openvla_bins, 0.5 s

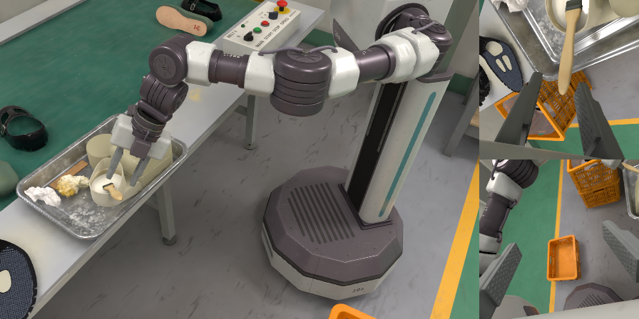R 99 -382 975, -13 97 -21, -92 -4 38, 104. L -253 43 944, -48 77 42, 86 32 40, 40. Camera 842, 4 -70 -72

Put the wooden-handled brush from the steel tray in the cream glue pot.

128 128 128 128 128 128 255 173 77 93 155 142 134 255
